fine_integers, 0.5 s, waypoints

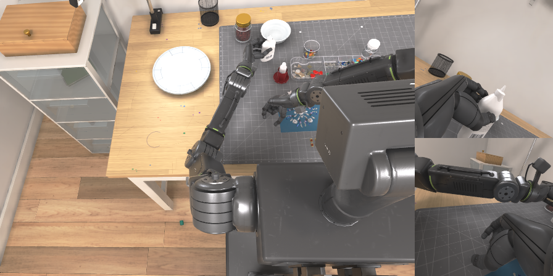R 430 43 818, -38 28 -88, 66 75 -5, 21, tips 12 16 104, 13 62 105, 6 37 63, -8 34 56, -18 33 50. L 699 43 886, 49 -85 -18, -87 -46 -18, 19, tips 13 -21 105, 21 -53 106, 4 -53 105, -11 -51 100, -23 -47 91. Camera -48 174 1706, 42 9 -90, 1 -100 -9
43042,4314,81776,-9539,-24793,-1762,2090,1230,1613,10426,1291,6240,10529,566,3686,6289,-841,3390,5556,-1772,3278,5011,69871,4290,88569,16864,-11982,15675,1917,1290,-2114,10455,2085,-5332,10557,365,-5251,10481,-1114,-5089,10002,-2312,-4721,9092

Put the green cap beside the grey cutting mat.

41790,890,89913,-9540,-24793,-1763,2093,1243,1588,10428,1293,6175,10525,559,3613,6260,-852,3396,5523,-1725,3292,5041,69799,4320,86039,17346,-11870,15125,427,1619,-5825,8651,1725,-3545,9758,343,-4385,10142,-1014,-4577,9799,-2301,-4783,9130
